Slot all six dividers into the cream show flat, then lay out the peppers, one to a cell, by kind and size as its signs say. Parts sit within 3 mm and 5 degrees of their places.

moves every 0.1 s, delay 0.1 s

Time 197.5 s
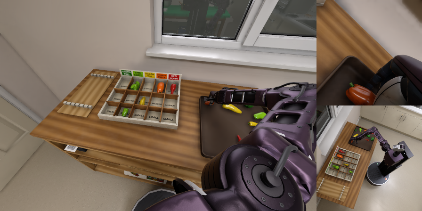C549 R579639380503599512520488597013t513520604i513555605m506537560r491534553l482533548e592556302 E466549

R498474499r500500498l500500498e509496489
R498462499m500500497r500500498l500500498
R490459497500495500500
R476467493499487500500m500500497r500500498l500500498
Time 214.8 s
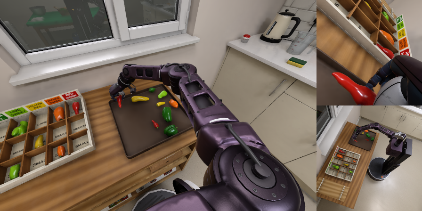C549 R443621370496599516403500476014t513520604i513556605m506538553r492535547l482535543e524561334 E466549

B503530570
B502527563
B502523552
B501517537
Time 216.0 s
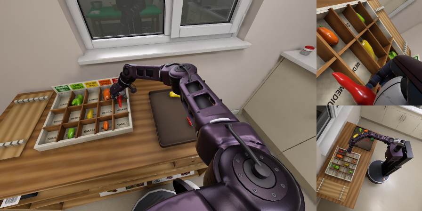C549 R444621370496599516403500476014t513520604i513556605m506538553r492535547l482535543e520561334 E466549

R500500499
R499505499
R499510498
R499517498t503511498r500501500
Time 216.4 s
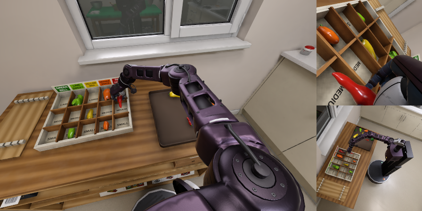C549 R444623370496599516403500476014t513520604i513556605m506538553r492535547l482535543e519562334 E466549

R499522499
R498525499
R498525499
R499520499t500511497
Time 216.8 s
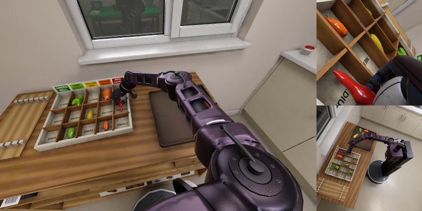C549 R443632370496599516403500476014t515520604i513556605m506538553r492536547l482535543e517567332 E466549

R499514499
R499507499
hold
R500500499
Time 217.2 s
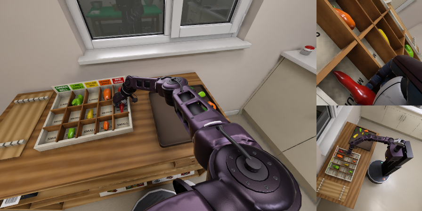C549 R443637370496599516403500476014t514520604i513556605m506538553r492536547l482535543e514572331 E466549

hold
hold
R499498499t500506499i500494499
R499497499t501500500i500499500
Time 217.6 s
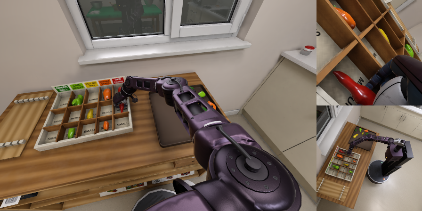C549 R443638370496599516403500476014t514520604i513556606m506538553r492536547l482535543e514572331 E466549

Rt500498500i500502500
R500497498t500496500i501504500
R500496498t499495500i500507500m500499502r500500501l500500501
R500494499t499495500m500499506r500499504l501498502
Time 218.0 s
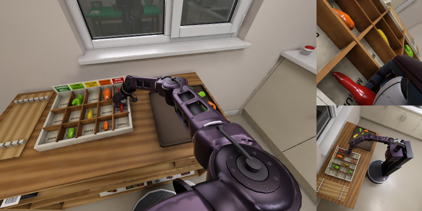C549 R443637370496599516403500476019t514517604i513559606m506538553r492536547l482535543e514572331 E466549

R501488499t499499500m500498506r500499503l500499504
R501480499m499499506r500499505l500499503
R502469499m499500504r500500503e511478506
R506464499500502500500r500500503l500500501e516473507
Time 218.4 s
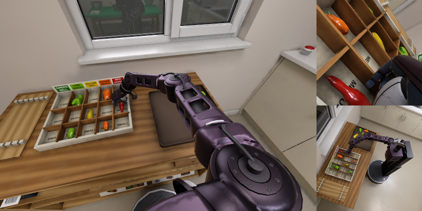C549 R443631370496599516403500476023t513515604i513564606m505536560r492535552l482533546e516569332 E466549

R522469503500506500500l500500501
R540479507500511500500m500500501l500500501
R554488510500514500500r500500501l500500501
R560495510500516500500l501500501e553487498
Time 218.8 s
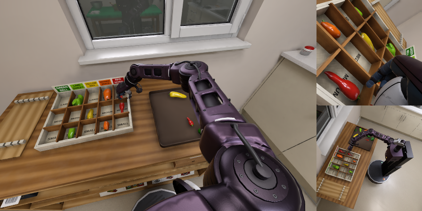C549 R454620373498598517401500487023t513515604i513564606m505536562r492535554l482533548e528559335 E466549

R562499510500517500500r500499501l501500501e553489493
R562500510500517500500l500500501e551491489
R562500511499516500500r500499501l500500502e546495487
R562500511499517500500e544496484
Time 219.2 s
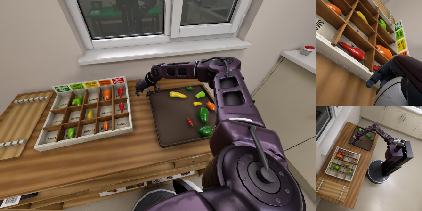C549 R480620377501598517401499510023t513515604i513564606m505536562r492534555l482533549e550554332 E466549

R562500511500517499500e540497483
R562500511500517499500e537497482
R563500511500517499500
R563500511500517500500
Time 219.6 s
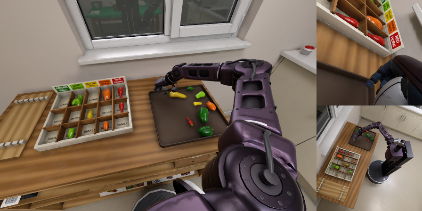C549 R506620382506599516406500534023t513515604i513564606m505536562r492534556l482533550e566553325 E466549

R563500512500517500500
R562500512500517499500
R563500512500517499500
R562500511500517499500
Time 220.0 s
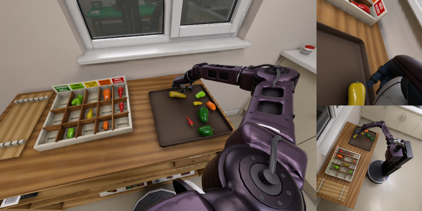C549 R532620387509599514417500556023t513515604i513564606m505536562r492534556l482533550e578553317 E466549

R562500512500517500500
R561500511501516500500
R559500511501516500500
R553499510500515499500
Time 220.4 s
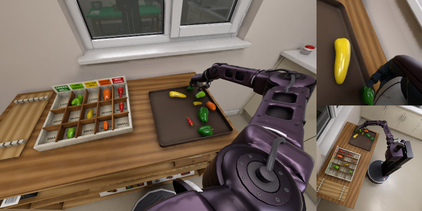C549 R557620392512599512432500573023t513515604i513564606m505536562r492534556l482533550e584554311 E466549

R541500508500512499500
R525499505500507499500
R511499502
hold
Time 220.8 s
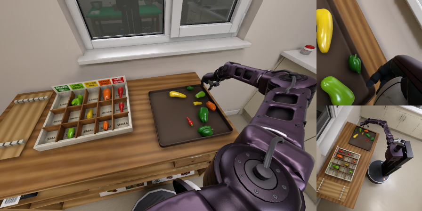C549 R573620395514599509443500582023t513515604i513564606m505536562r492534556l482533550e585554310 E466549

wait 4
R498499499
hold
hold
hold
R497505500t500490500i500509499
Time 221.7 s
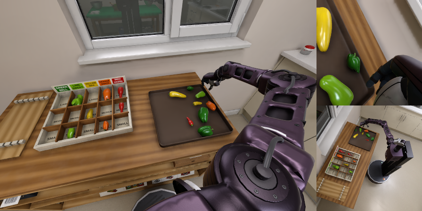C549 R573620395514599509443500582023t513515604i513564606m505536562r492534556l482533550e585554311 E466549

R494512500
R492521501
R490526502500499500500e486506513
R492527501
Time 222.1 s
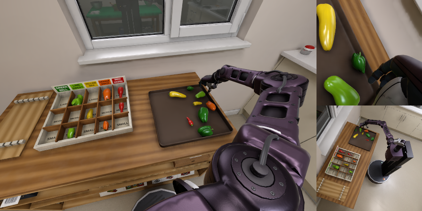C549 R571626396514599509443500582036t513506604i513573605m505536562r492534556l482533550e583556313 E466549

R495525500
R498520499
R499515499
hold
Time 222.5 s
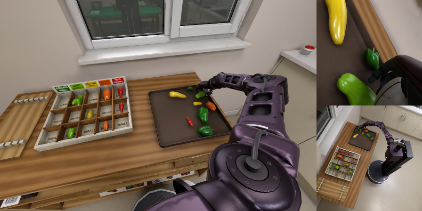C549 R569637397514599509443500582037t513505604i513573605m505536562r492534556l482533550e578560317 E466549

R499502498
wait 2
R499499499
Rt500506500i500493500
hold
Rt500506500
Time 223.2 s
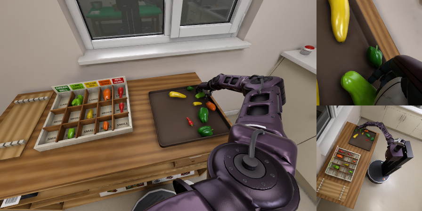C549 R569638397514599509443500582033t513508604i513570605m505536562r492534556l482533550e577561317 E466549

Rt500505500i500495500
Ri500496500
Rt500503500i500496500
Rt500504500i500496500
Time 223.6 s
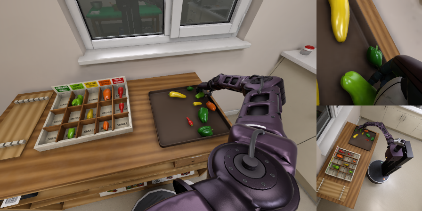C549 R569638397514599509443500582025t513513604i513564605m505536562r492534556l482533550e577561317 E466549

Ri500501500
Rt500503500i500498500
Rt500507499i501493499m500500498r500500498l500500498
Rt500510498i501487498m500500497
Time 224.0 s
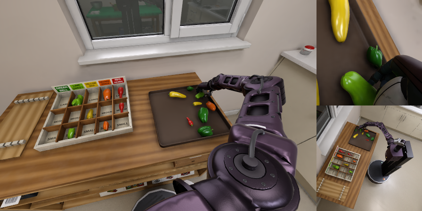C549 R569638397514599509443500582023t513515604i513564605m505536562r492534556l482533550e577561317 E466549

Rt500510498r500500497l501500498
R499494499t501512498i501488498m500500497l501501498
R499486499r500500498
R498474499m500500497r500500498l500500498
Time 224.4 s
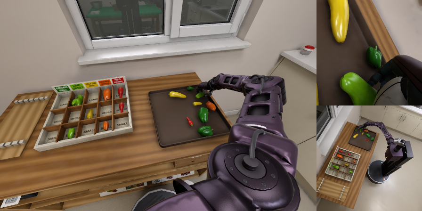C549 R569637397514599509443500582021t513516604i513561605m505536558r492534553l483534547e577561317 E466549

R497462498r500500498l500500498
R488459496500497500500
R472467493500492500500m501500498r500500498l500500498
R455479490500487500500
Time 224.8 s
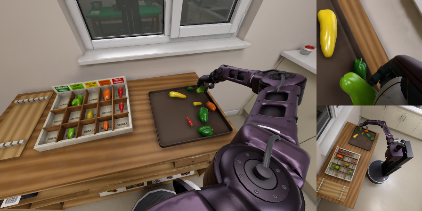C549 R566623396514599510441500580020t513516604i513561605m505536556r492533550l482534545e582555314 E466549

R442489487500483500500
R435497485500481500500m500501498r500501498l500501499
R434500485500481500500
R434501485500481500500
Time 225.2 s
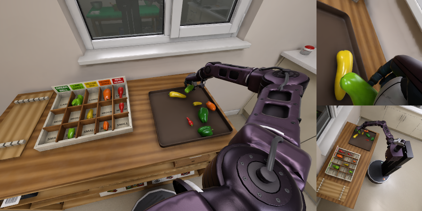C549 R543620391511598513423500564021t513516604i513561605m506537554r492534548l482534544e582554314 E466549

R433501485500481501500
R432501485500480501500e474495521
R434501485500480500500r499501499l500501499e469493523
R437499487500481500500
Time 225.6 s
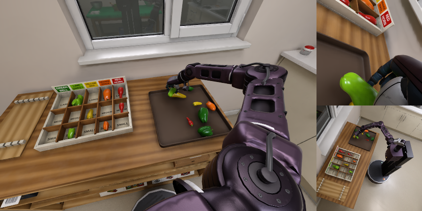C549 R516621386507599516409500541021t513516604i513561605m506537553r492534548l482535543e574554320 E466549

R442500487500483500500
R453500489500487501500
R467500492500491501500
R481500494500495500500
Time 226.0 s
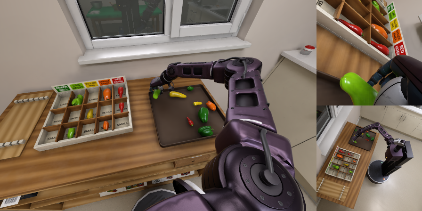C549 R494620381503599517402500520021t513516604i513561605m506537553r491535547l482536543e561553328 E466549

R492499497500497500500
hold
hold
hold
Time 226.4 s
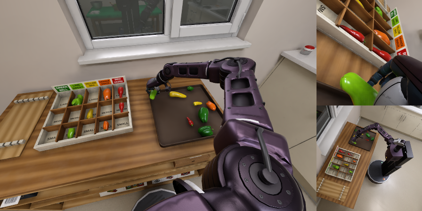C549 R491620381503599517401500516021t513516604i513561605m506537553r491535547l482536543e558553329 E466549

hold
hold
R501499498
hold
hold
R500499499
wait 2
B502504505
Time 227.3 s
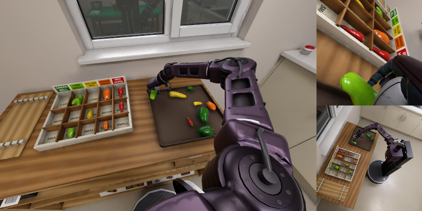C549 R492620381503599517401500516021t513516604i513561605m506537553r491535547l482536543e559553329 E466549

B508514519
B515529537
B520541551
B522545556
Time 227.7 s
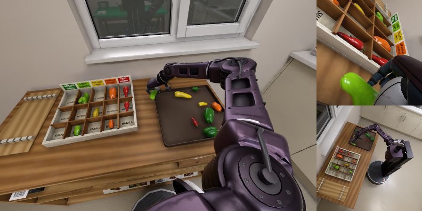C549 R490620381502599517401499516021t513516604i513561605m506537553r491535547l482536543e555553329 E466549

B520541552
B515530538
B507514518
B507509514
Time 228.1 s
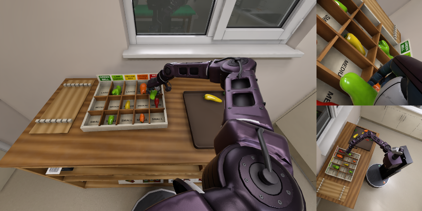C549 R493620381504599517401501516021t513516604i513561605m506537553r491535547l482536543e561553329 E466549

B513515525
Rt503512498r500501500 B523528543
B530536555
B532538557
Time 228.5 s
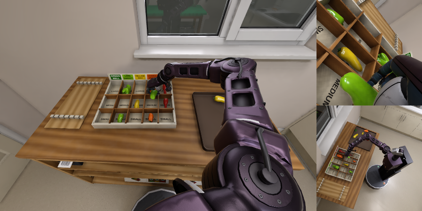C549 R490620381502599517401499516021t513516604i513561605m506537553r491535547l482536543e555554329 E466549

B527532548
Rt500512498 B517521531
B506508513
hold
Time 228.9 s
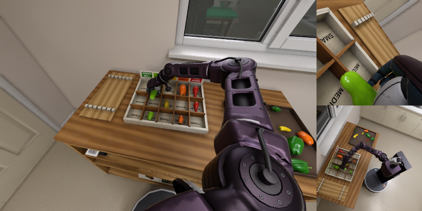C549 R493620380503599516401501516021t515516604i513561605m506537553r491536547l482536543e562553328 E466549

hold
hold
hold
hold
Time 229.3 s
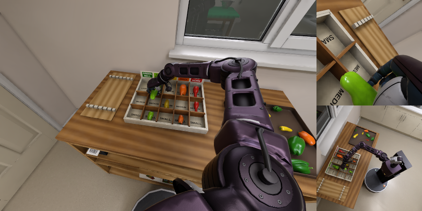C549 R491620381502599517401500516021t514516604i513561605m506537553r491536547l482536543e558554329 E466549

hold
Rt499512498
hold
hold
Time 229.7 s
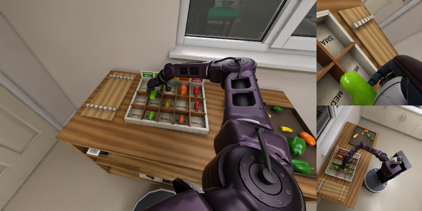C549 R492620381503599517401500516021t514516604i513561605m506537553r491536547l482536543e559553329 E466549

R500504499
R500510498
R500518498500499500500
R500522498
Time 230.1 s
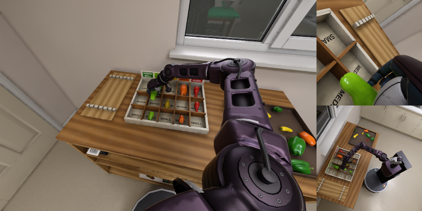C549 R492622381503599517401500516021t513516604i513561605m506537553r491536547l482536543e558554329 E466549

R501524498
R501524499501499500500
R501520499
R501514498
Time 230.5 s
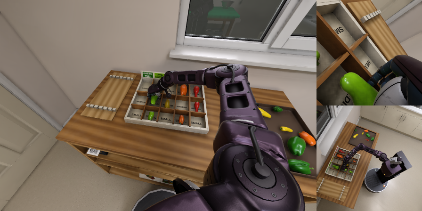C549 R492632381502599517401500515021t513516604i513561605m506537553r491536547l482536543e556560329 E466549

R500507498
hold
hold
hold
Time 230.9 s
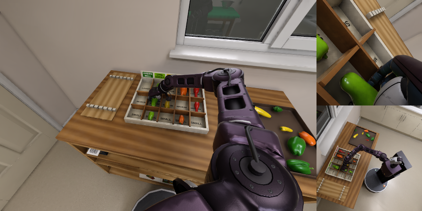C549 R493636380502598517401500515021t513516604i513561605m506537553r491536547l482536543e556562329 E466549

Rt501506499i501494499
R499498499t500499500i500499500
R499497499t500498500i500502500
R500497499t500496500i500504500
R500496499t500495500i500507500m500500502r500500501l500500501
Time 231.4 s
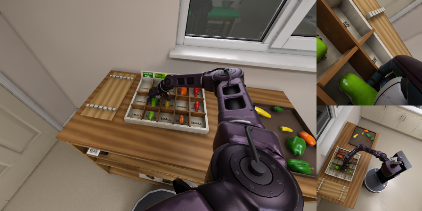C549 R492636380502598517401500515024t513514605i513563605m506537553r491536547l482536543e556562329 E466549

R500494499i500505500m500500505r500497503l500498504
R500487498t500497500m500499506r500498505l500499503
R500479498i499502500m500499506r500499503l501498504
R502470498500501500500m500500504r500500502l500500502e508481499
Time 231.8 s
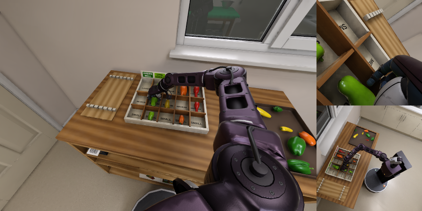C549 R493632380502598517401500515030t513510605i513568605m506537558r491534551l481534546e557561329 E466549

R509465498501504500500m500500503r500500502e516479495
R526471495502510499500l500500501e529481488
R544481492502517499500r500500502l500500501e541486480
R557491491503522499500t500501500r500500502
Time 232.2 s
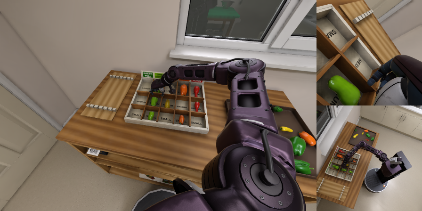C549 R500620380505598519403500524031t513509605i512569605m506536562r491534553l481534548e564553327 E466549

R561497490503523499500l501500501
R564500490503525498500r500500502
R564500490503525498500
R565500491503525497500
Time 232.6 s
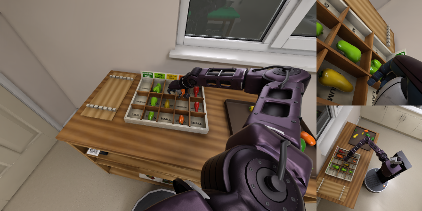C549 R525619376513597520416500554030t513510605i512569605m506536562r491534555l482534549e582552314 E466549

R564500491503525497500l500499501
R564501492503525496500
R563501492502525496500e520508466
R564501492502525496500
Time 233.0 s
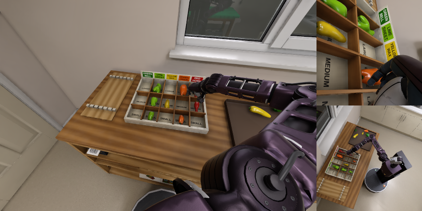C549 R552620373524596518440500580030t513510605i512569605m506536562r492534556l482533550e594555299 E466549

R563500492502525496500
R564501492501525496500
R564500492501525496500
R564500493501525496500e506504483
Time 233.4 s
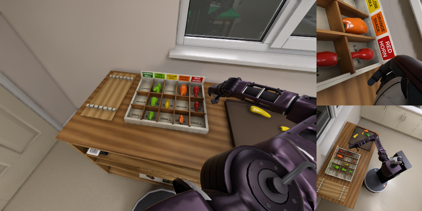C549 R579620369533594509472500596030t513510605i512569605m506536562r492534556l482533550e600557287 E466549

R565500493501525495500e504506487
R564501493500525495500e502504493
R563501493499524495500e500502499
R564500493499525496500
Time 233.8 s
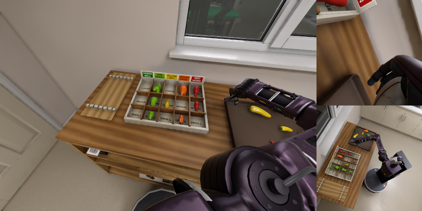C549 R606620366539592497507500600030t513510605i512569605m506536562r492534556l482533550e602559281 E466549

R564500493499525496500
R559500494499523496500
R552499495499520496500
R539499497499515496500
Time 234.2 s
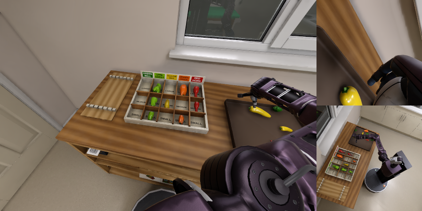C549 R632620362540590482540501592030t513510605i512569605m506536562r492534556l482533550e601559284 E466549

R525499498499510497500
R511499500
hold
hold
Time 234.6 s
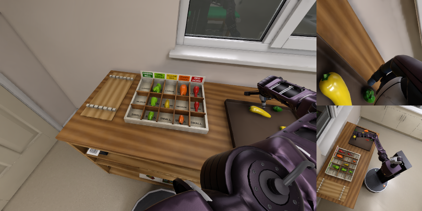C549 R641620361540589476551501586030t513510605i512569605m506536562r492534556l482533550e599558289 E466549

hold
hold
hold
R497499500
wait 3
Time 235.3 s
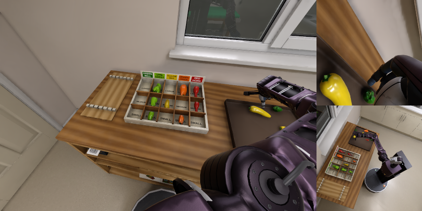C549 R641620362540589476551500586030t513510605i512569605m506536562r492534556l482533550e599558289 E466549

R502505500t500497500i500503500
R505512501
R509522501
R511527501t500499500
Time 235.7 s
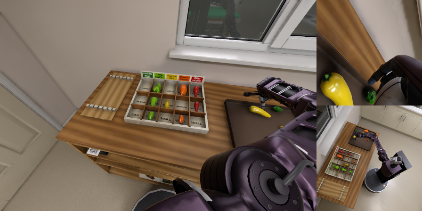C549 R642623362540589476551500586033t513508605i512571605m506536562r492534556l482533550e598558291 E466549

R509526500
R504522500
R499518499
R497515499
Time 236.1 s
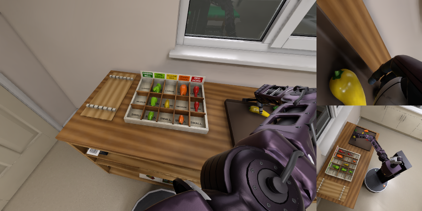C549 R646634362540589476550500586034t513507605i512571605m506536562r492534556l482533550e592557302 E466549

R498508499
R498503498
hold
hold
